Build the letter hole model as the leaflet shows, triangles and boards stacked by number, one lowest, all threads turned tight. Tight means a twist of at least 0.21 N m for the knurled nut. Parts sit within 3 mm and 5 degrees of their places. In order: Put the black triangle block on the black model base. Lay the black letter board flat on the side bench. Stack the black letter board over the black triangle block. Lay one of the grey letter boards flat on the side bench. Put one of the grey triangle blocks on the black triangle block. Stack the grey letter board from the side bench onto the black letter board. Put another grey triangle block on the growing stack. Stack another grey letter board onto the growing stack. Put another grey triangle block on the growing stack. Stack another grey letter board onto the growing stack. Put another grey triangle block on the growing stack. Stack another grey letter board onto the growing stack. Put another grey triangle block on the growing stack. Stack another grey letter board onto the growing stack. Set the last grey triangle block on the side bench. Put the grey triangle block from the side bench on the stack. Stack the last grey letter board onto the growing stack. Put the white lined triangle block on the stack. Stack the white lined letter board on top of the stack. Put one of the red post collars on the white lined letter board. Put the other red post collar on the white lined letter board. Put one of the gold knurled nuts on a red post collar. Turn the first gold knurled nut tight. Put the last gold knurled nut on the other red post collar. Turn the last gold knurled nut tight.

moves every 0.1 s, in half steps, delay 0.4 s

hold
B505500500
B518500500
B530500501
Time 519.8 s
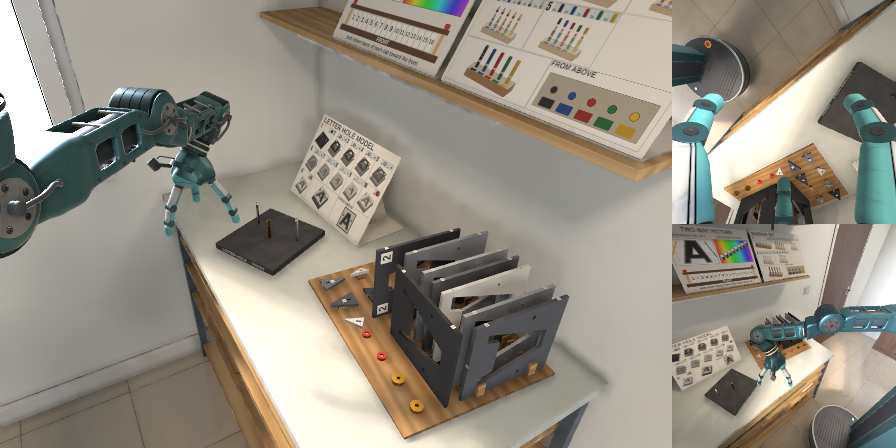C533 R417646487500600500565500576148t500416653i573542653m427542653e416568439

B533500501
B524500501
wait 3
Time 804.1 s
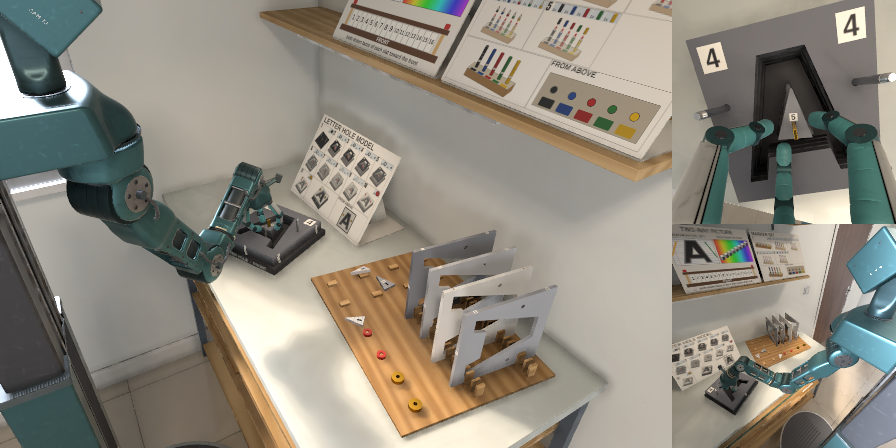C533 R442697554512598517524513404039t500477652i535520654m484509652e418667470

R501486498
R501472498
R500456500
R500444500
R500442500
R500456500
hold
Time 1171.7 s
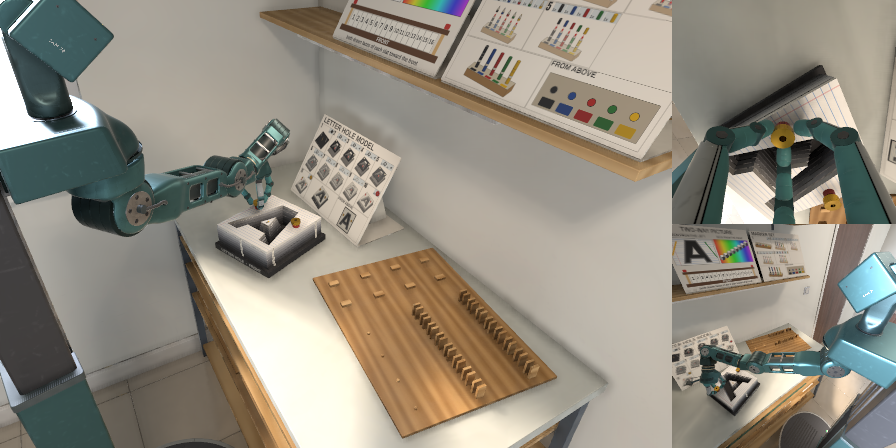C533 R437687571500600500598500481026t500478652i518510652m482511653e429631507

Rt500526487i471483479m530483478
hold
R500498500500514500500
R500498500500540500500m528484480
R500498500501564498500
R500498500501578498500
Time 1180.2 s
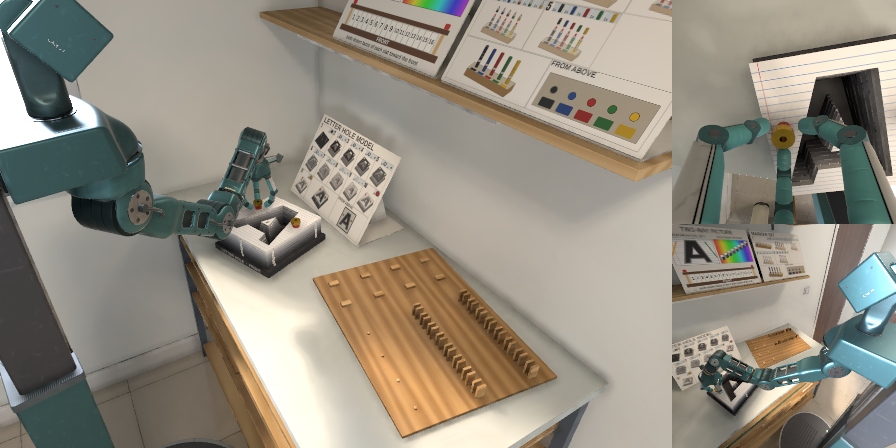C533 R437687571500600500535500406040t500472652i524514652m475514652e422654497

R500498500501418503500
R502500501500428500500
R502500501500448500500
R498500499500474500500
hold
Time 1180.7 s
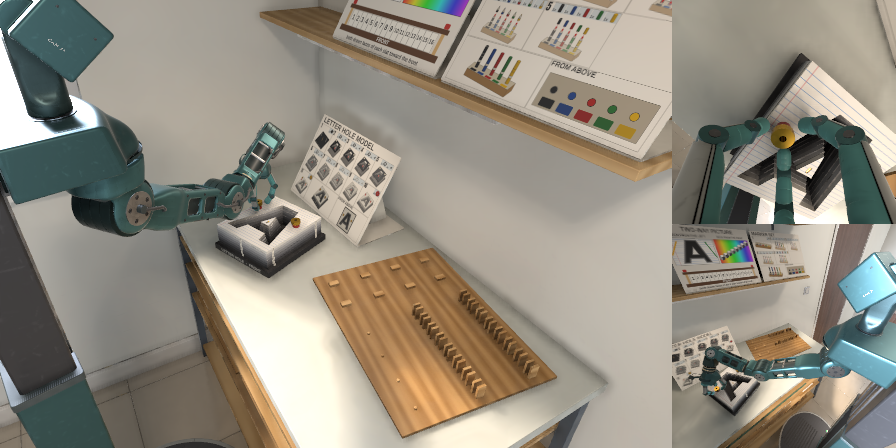C533 R437687571500600500591500459040t500472652i524514653m475514652e428640504

R500500500
hold
hold
Rt500504500i495497500m504498500
hold
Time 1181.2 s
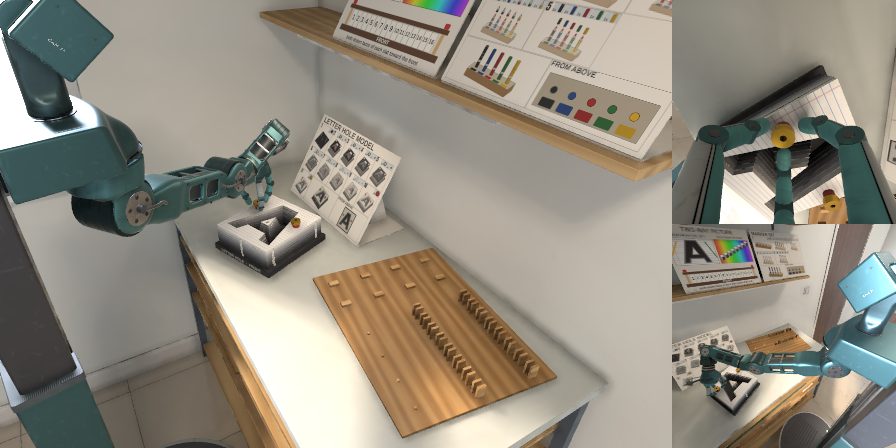C533 R437687571500600500598500482040t500472652i524514653m475514652e429632507

Rt500504501i495497500m504498500
Rt500504501i495497500m504498500
Rt500504500i495497500m504498500
Rt500506500i495497500m504498500
Rt500501499i499499499m504497500
Rt500502499i497498498m501499499
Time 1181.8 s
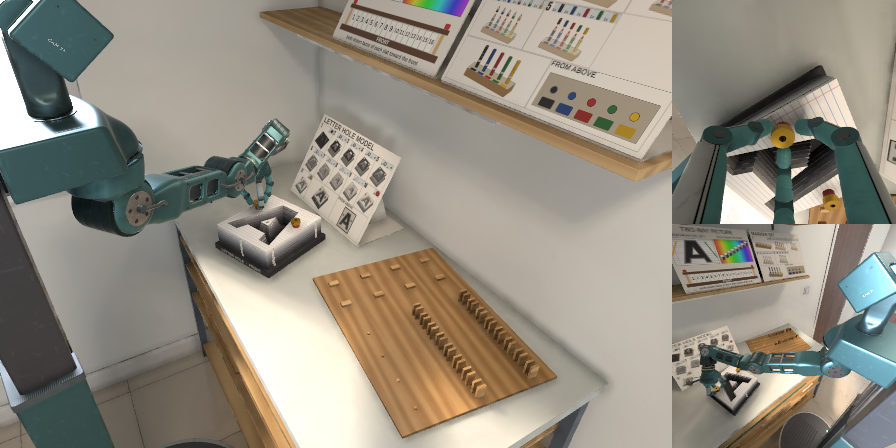C533 R437687571500600500598500481032t500476652i520511653m479512652e429632507

Rt500515493i481489489m517490491
Rt500527486i468482478m530483479
Rt500526486i469482478
Rm528484480
R499498497500514500500t500527485i470482477m530483478
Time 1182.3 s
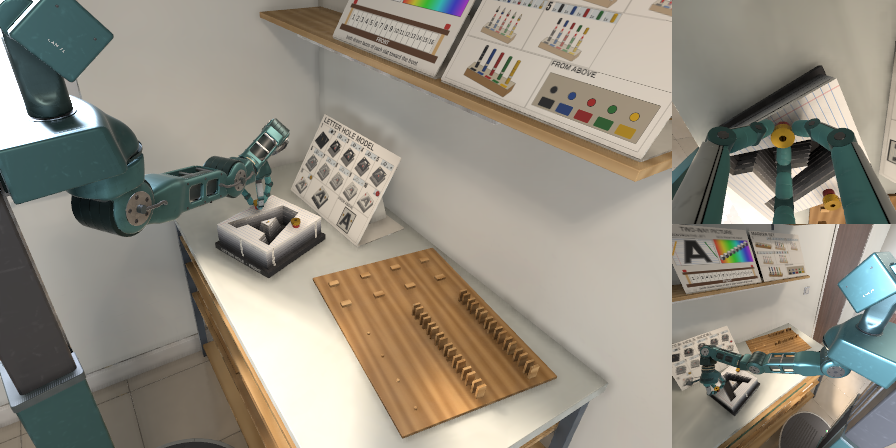C533 R437687571500600500598500481025t500478653i517510653m482510653e429632507

R499498497500540500500t500530482i466480473m533481474
R498498499500564500500t500533479i464479469m536479470
R498498499500578500500t500532480i465479470m535479471
R498498499500584500500t500529483i468481475m532481476
R498498499500584500500t500526485i472483479m528483479
R497498501500586500500t500525486i473484480m528483480
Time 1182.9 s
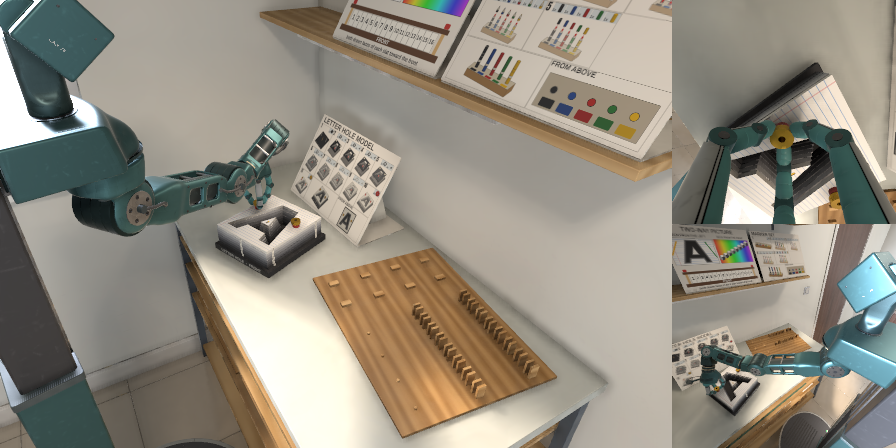C533 R437687571500600500593500463021t500479652i514508652m484509652e428641503

R497498501500586500500t500528483i469482476m531481476
R499498502501580498500t500531481i466480472m534479472
R499498502501572498500t500534478i463478467m537478468
R498498503501554498500m537478467
R499498504500526500500m537478467
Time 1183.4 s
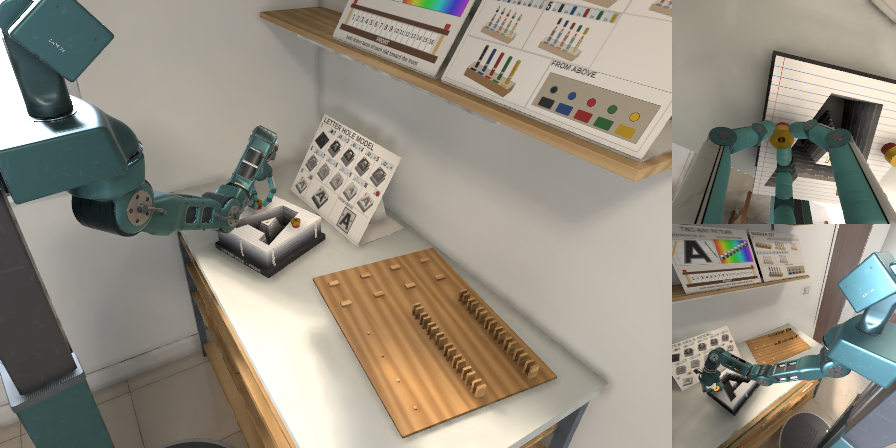C533 R437687571500600499547500412021t500480652i514508652m483510652e423653498

Rm537477468
hold
hold
Rt500518491i479487487m521487487
Rt500499500i499500500m501500500
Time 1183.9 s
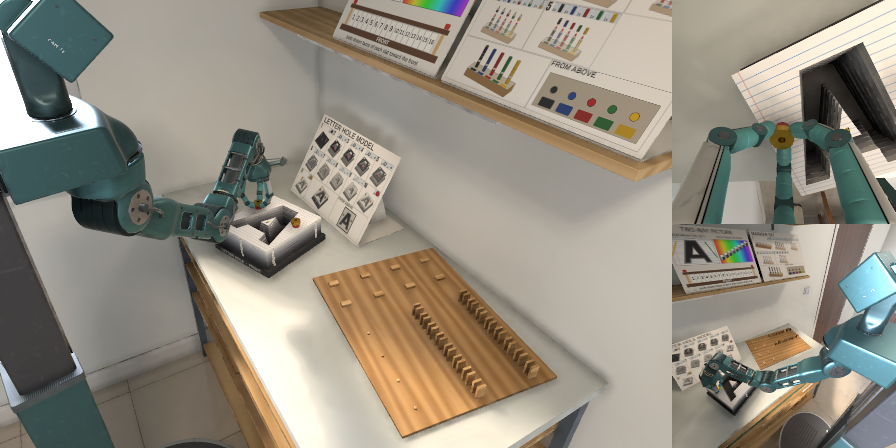C533 R437687571500600500494500400020t500480652i514508652m483510652e418658496

Ri501500500m499500500
Rt500499500m499500500
Rt500498499i500500499m500500499
R499500502t500497500i501500499m499500499
Rt500494500i508504499m495503499
Ri509505500m494503500
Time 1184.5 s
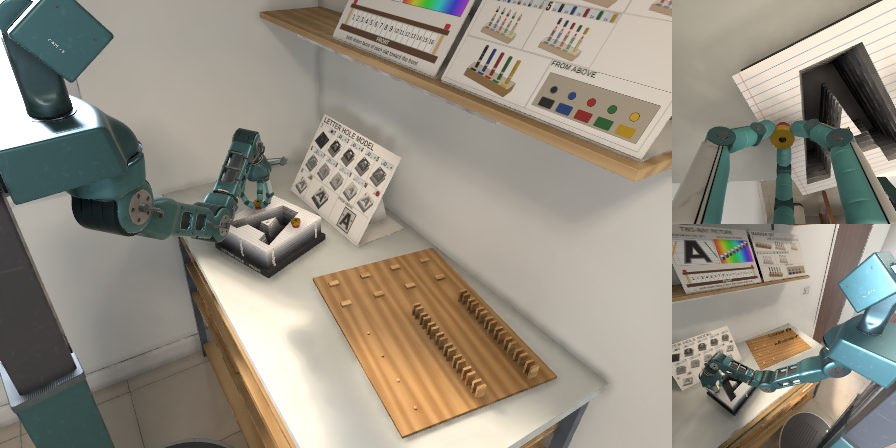C533 R437687571500600500494500400026t500478652i517510653m481511653e418657496

Ri507504500m496502500
Ri503501500
R501500498500486500500
R501500498500460500500
R501500498500438500500i499500500
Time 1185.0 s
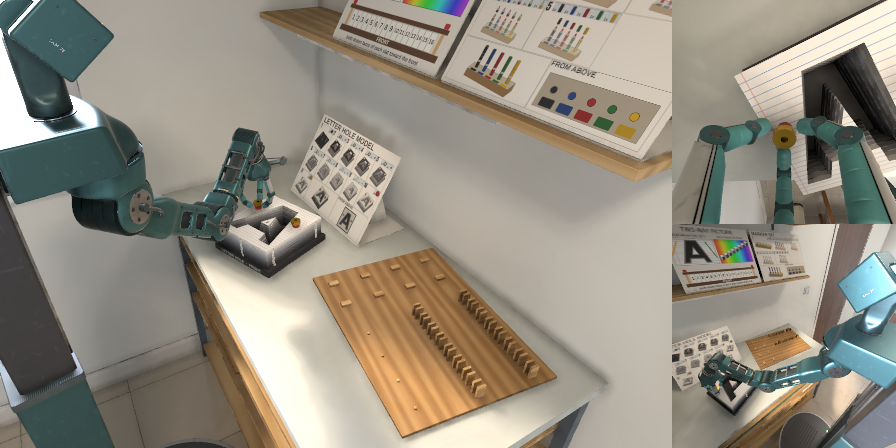C533 R437687571500600500494500400040t500472652i525514652m476514652e418657496

R501500498500422500500
R502500501500416500500
R502500501500414500500
R500498500500414500500
R502498501500414500500
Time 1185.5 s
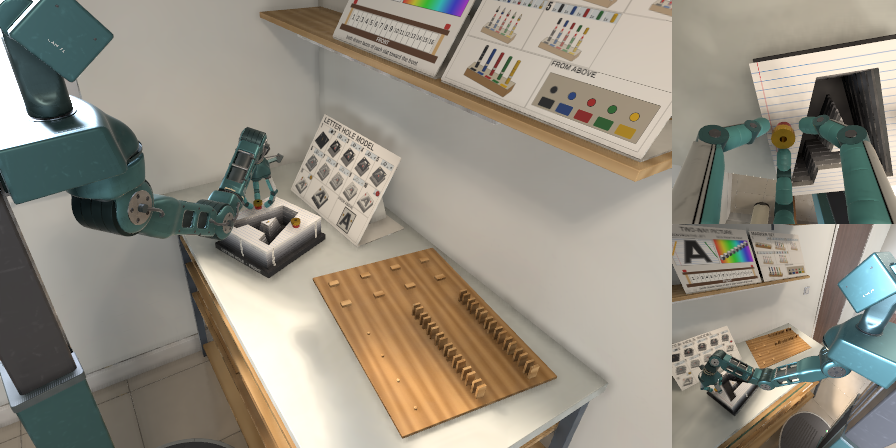C533 R437687571500600500527500404040t500472652i525514652m475514652e420656497

R502500501500420500500
R500500500500428500500
R500500500500448500500
R500498500499476502500
hold
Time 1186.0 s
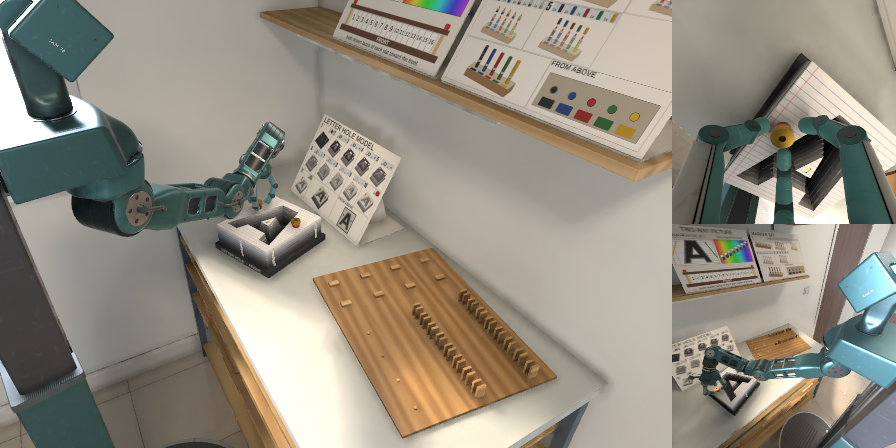C533 R437687571501600500588499453040t500472652i525514652m475514652e427644502

R500500500
hold
hold
Rt500502500i498499500m501499500
Rt500504500i496498500m503498500
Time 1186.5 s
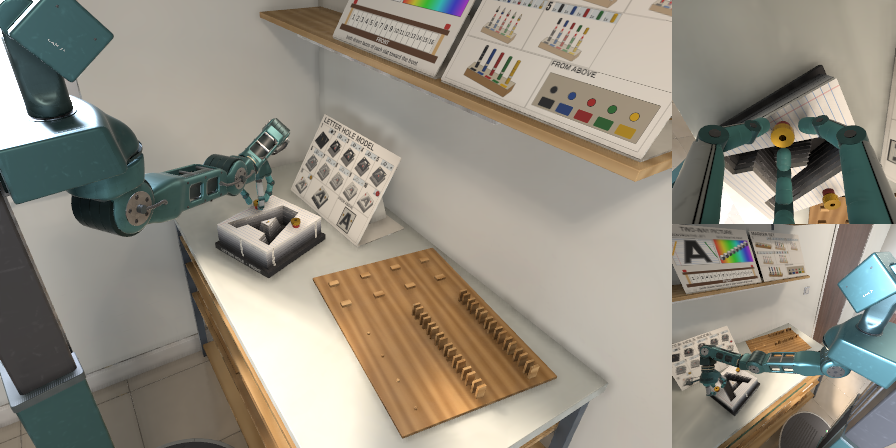C533 R437687571500600500598500481040t500472652i525514652m475514652e429631507

hold
Rt500504500i496498500m503498500
Rt500504500i496498500m503498500
Rt500504500i496498500
Rt500502500i496498500m503498500
Rt500499500i496498500m503498500
Ri501500500
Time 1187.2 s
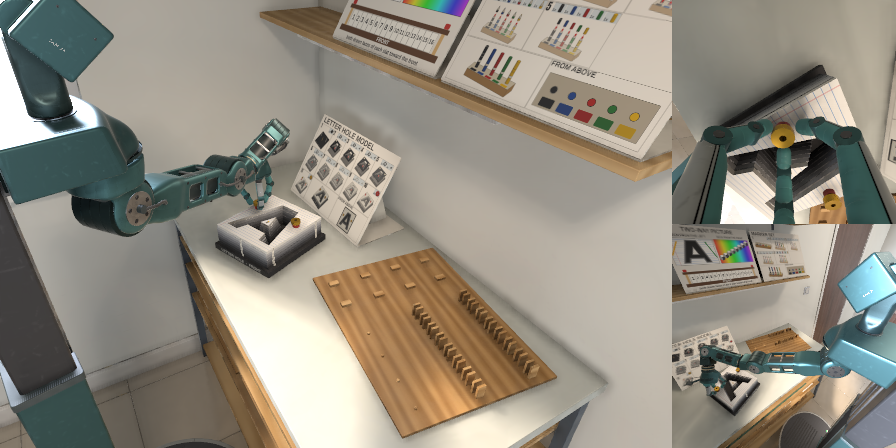C533 R437687571500600500598500481031t500477652i520512652m479512652e429631507

Rt500501500i499500500m499500500
Rt500514494i484491491m515491492
Rt500524488i472484481m527485482
R500500500500504500500t500521489i474485483m524486484
R500498500503526499500t500523487i472484480m527484481
R501498498501552498500t500523488m527485482
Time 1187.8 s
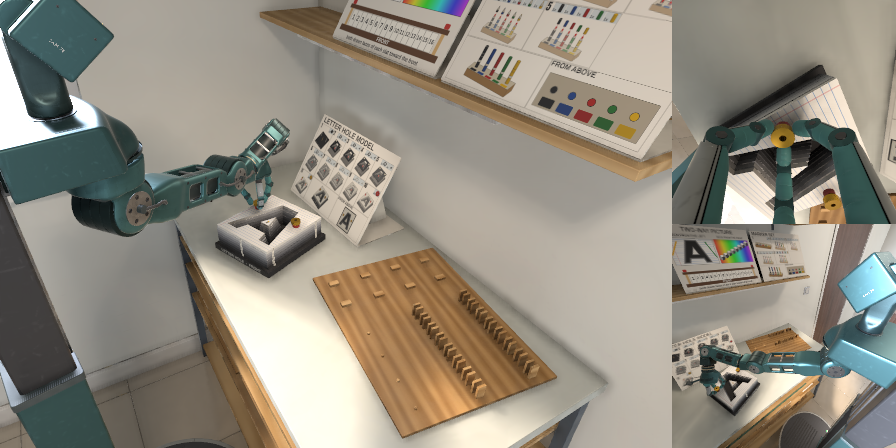C533 R437687571500600500598500481027t500477652i518510653m482511652e429631507

R501498498500572500500
R500498500500582500500t500524487i471483479m528484480
R500498500500584500500m528484481
R500498500500584500500t500523488i472484481m527485482
R500498500500586500500
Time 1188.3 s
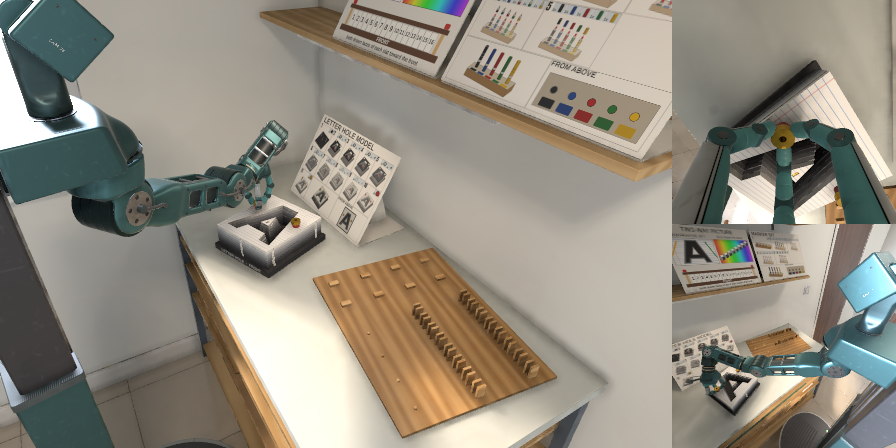C533 R437687571500600500593500462021t500480651i515509651m484509651e428639504

R500498500501586498500
R502498501501578498500
R502498501502564501500
R502498501500538500500t500525485i469482476m530483477
Rt500528483i466480472m534481474
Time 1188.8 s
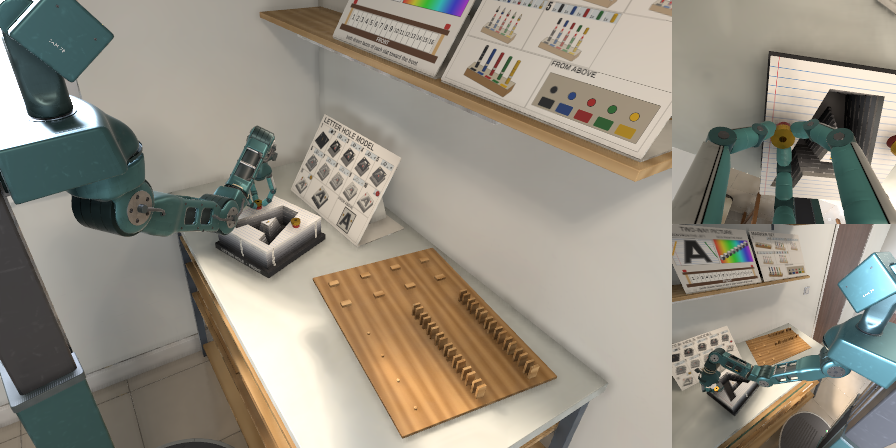C533 R437687571500600499532500405021t500481651i515509651m484510651e421655497

Rt500531480i463479467m536479469
Ri463479468
Rt500524487i470483478m529483479
Rt500508497i489494495m511494495
Rt500499500i501500500m500500501
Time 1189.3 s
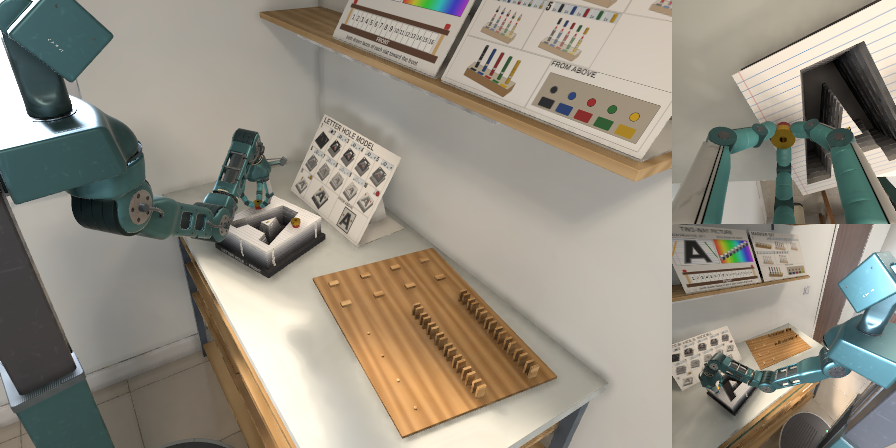C533 R437687571500600500494500400021t500481651i515509651m484510651e418657496

Rt500499500m499500500
Rt500498499i501501499m499501499
Ri501501500m499500499
Rt500495500i506503500m497502499
Rt500495501i507504500m495503500
Rt500495501i506503500
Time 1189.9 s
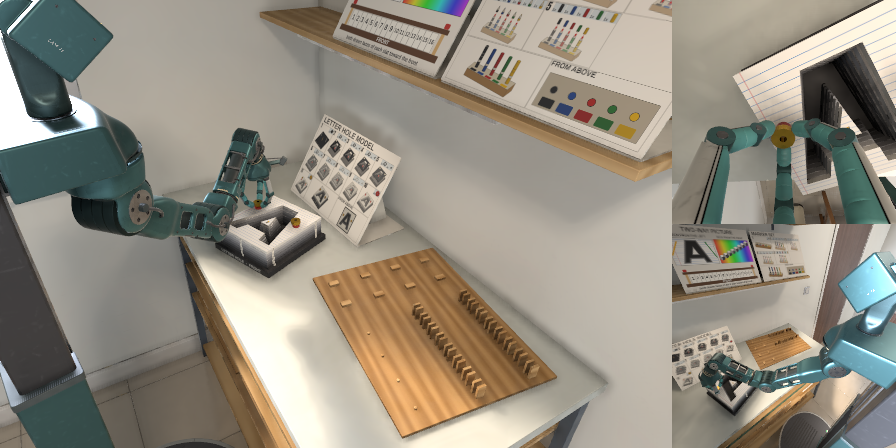C533 R437687571500600500494500400025t500479652i517510652m481511652e418657496

hold
Ri501501501m499500501
hold
R500502500500496500500
R500502500500474500500
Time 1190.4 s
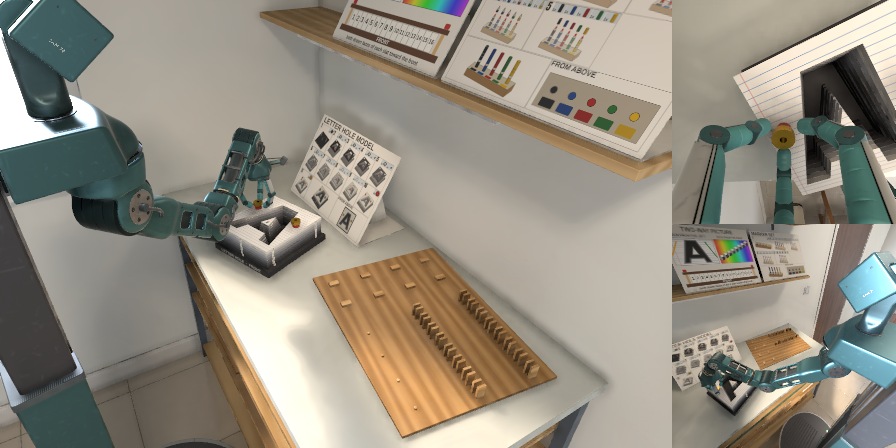C533 R437687571500600500494500400038t500473652i523514652m476514652e418657496

R500500500500448500500
R501500498500428500500
R501500498500418500500
R502500501500416500500
R502500501502416501500
R500500500501414503500
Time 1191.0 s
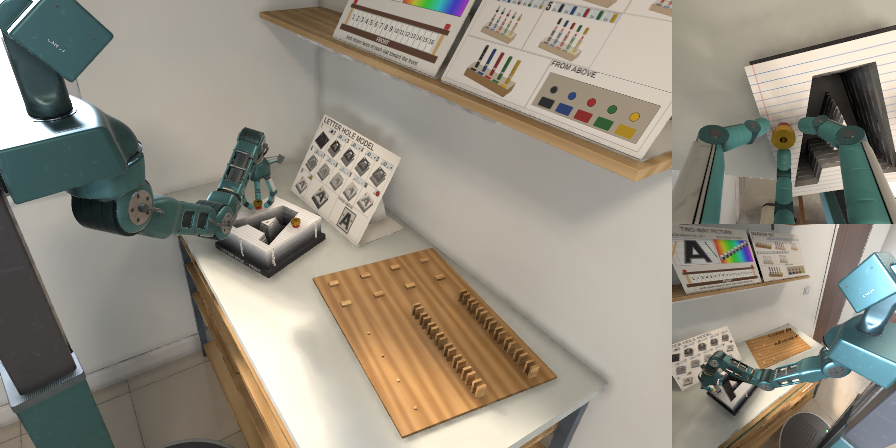C533 R437687571500600500520500402040t500472652i524514653m475514653e420656497

R500498500500414500500
R500498500500422500500
R500500500500436500500
R500500500500462500500
hold
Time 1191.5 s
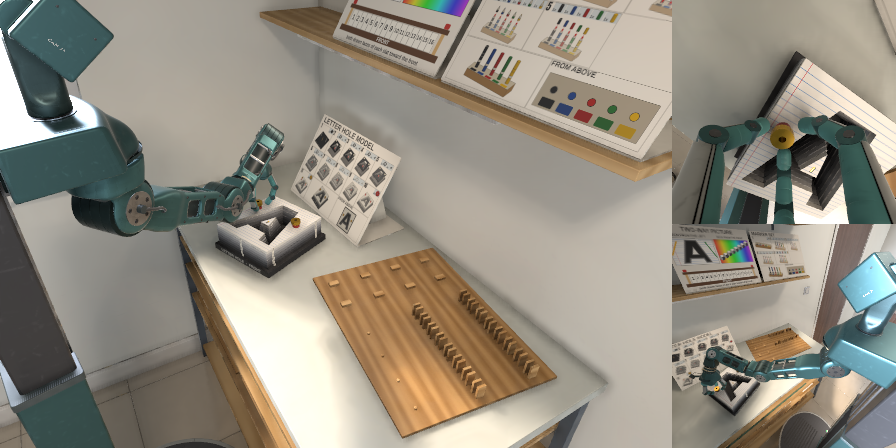C533 R437688571500600500584500446040t500472652i524514653m475514653e426646501

R500500500
hold
Rt500502501i497498500m503498500
Rt500504501i495497500m505497500
Rt500505500
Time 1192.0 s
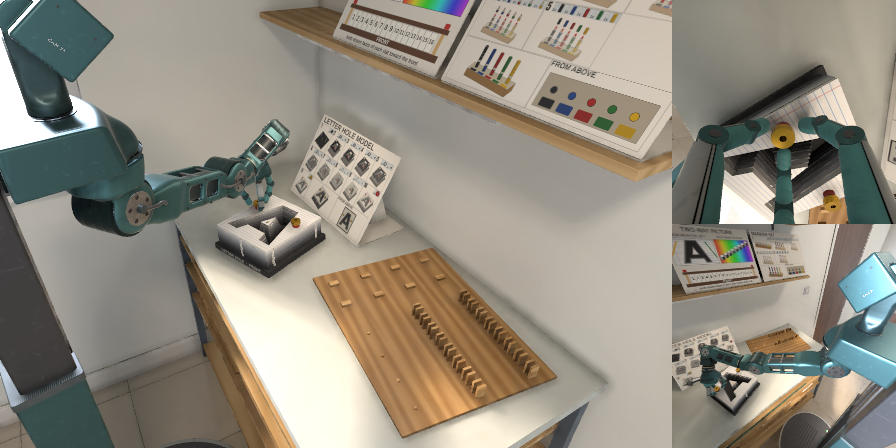C533 R437687571500600500598500481040t500472652i524514653m475514653e429632507

Rt500506500i495497500m505497500
Rt500506500i495497500m505497500
Rt500503500i495497500m505497500
Rt500500499i495497500m505497500
Rt500509496i491495495m509495495
Rt500522489i475486483m524486484
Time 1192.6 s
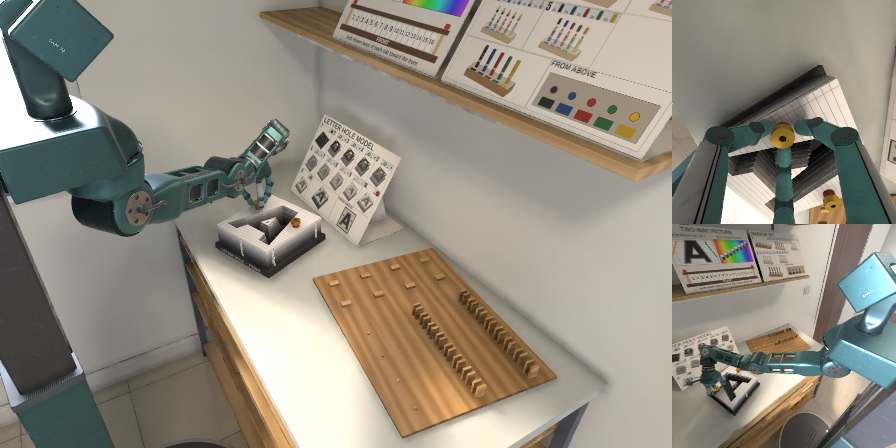C533 R437687571500600500598500481029t500477653i519511653m480511653e429632507

Rt500533480i464479469m536479469
R500500500500504500500t500535478i462478466m538478466
R500498500500526500500
R502498501500552500500t500533479
R503498499500572500500
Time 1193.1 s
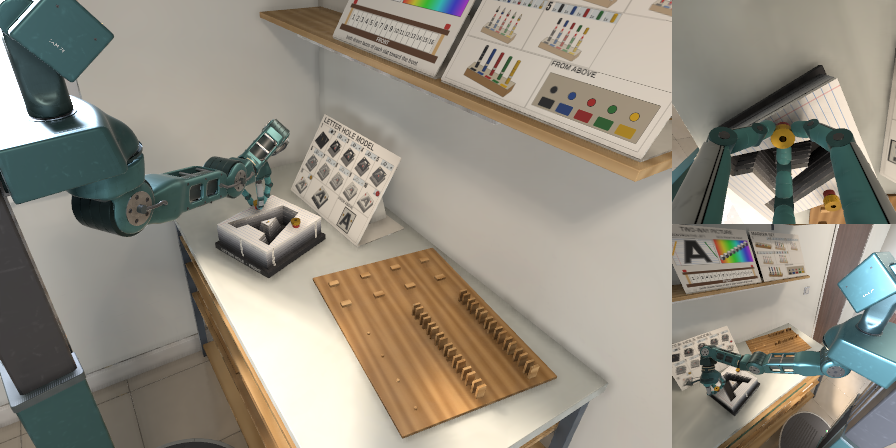C533 R437688571500600500598500481021t500480652i515509652m484509652e429632507

R503498499500582500500
R500498500501586498500
R500498500501586498500
R502498501502586501500
R502498501500584500500
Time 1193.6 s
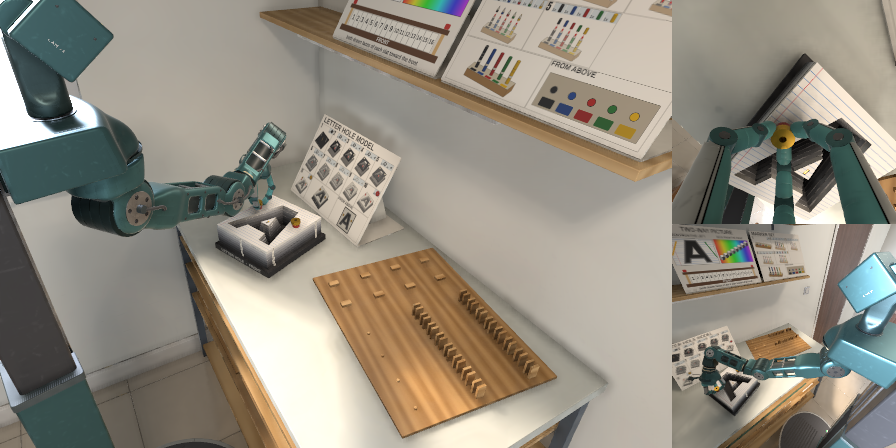C533 R437688571500600499577500437020t500481652i515509652m484509652e426646501

R502498501501576498500
R502498501501564498500
R502496501500540500500
hold
hold
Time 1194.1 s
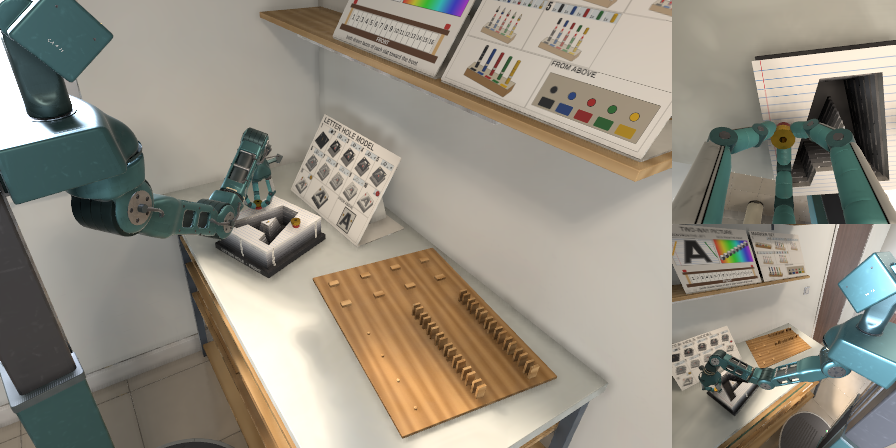C533 R436688571500600500518500402020t500481652i515509652m484509652e421655497

hold
Rt500518491i479487486m522487486
Rt500501500i499500500m501500500
Rt500499500i501500500m499500500
R502498501t500499500i501501500m499500500
Rt500498499i501501499m500500499
Rt500498499i502501499m500500499
